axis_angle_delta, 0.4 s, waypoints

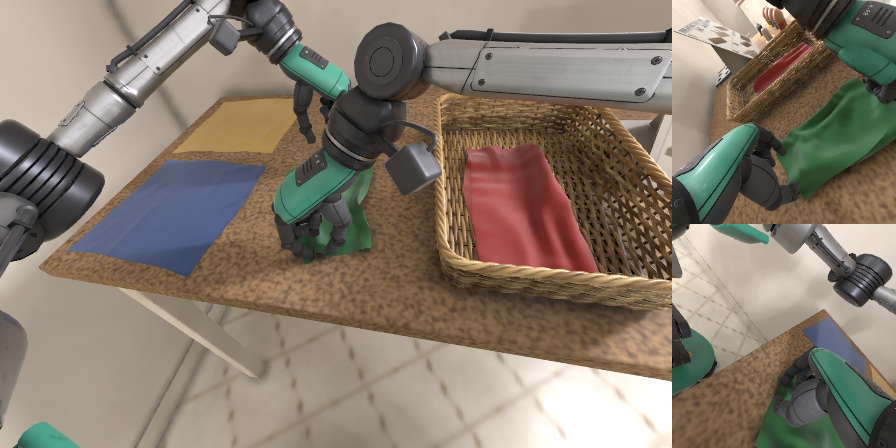R 422 166 814, 0 -1 -100, -48 88 -1, 6, tips 15 33 123, 15 65 124, 6 43 73, -10 40 66, -21 39 59. L 620 229 853, -1 10 -100, -15 98 10, 27, tips 15 -18 124, 15 -76 125, 6 -44 74, -10 -40 66, -21 -39 60. Base. Head 22 28. Camera 242 34 1095, 59 33 -74, 35 -93 -14

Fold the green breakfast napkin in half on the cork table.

right position: 0.4 -0.6 -0.2; rotation: -0.96 -0.28 -0.01 0.4; gripper: 0.0; thumb: 0.3 2.9 -1.3; index: 0.6 -3.1 -1.3; middle: 0.1 0.0 -0.5; ring: 0.0 0.0 -0.4; little: 0.1 0.1 -0.4
left position: 0.0 0.0 0.0; gripper: 2.7; thumb: 0.0 0.0 0.0; index: 0.0 0.0 0.0; middle: 0.0 0.0 -0.1; ring: 0.0 0.0 0.0; little: 0.0 0.0 0.0
base: 0.0 0.0 0.0
head: -0.1 0.0
